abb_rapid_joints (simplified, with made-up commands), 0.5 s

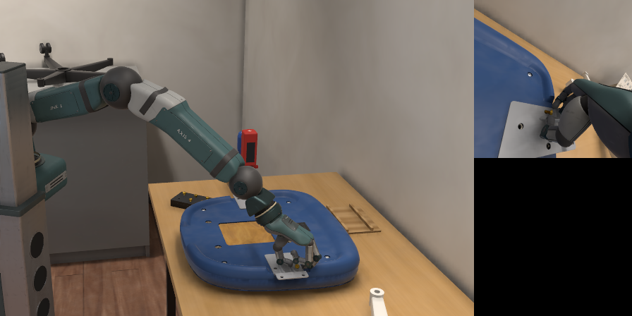R joints 98 62 65 13 0, -28 -745 65, -1 -6 -100, -14 -99 6, 9, tips 17 30 106, 18 64 108, 7 43 74. Torso joints 560. Base. Camera -1284 -861 787, 92 19 -34, 21 -98 3
MoveAbsJ [97.9,62.3,64.5,12.6,-0.1], v10, fine, tool0;
g_MoveTo 8.6;
Set_thumb [17.1,29.9,106.1];
Set_index [17.6,63.8,108.0];
Set_middle [6.5,43.2,73.7];
Set_torso [560.2];
Set_base [0.0,0.0,0.0];

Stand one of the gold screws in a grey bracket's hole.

MoveAbsJ [97.9,62.6,64.3,12.6,-0.1], v10, fine, tool0;
g_MoveTo 1.0;
Set_thumb [18.1,34.9,107.0];
Set_index [18.6,58.8,108.0];
Set_middle [6.5,43.2,73.8];
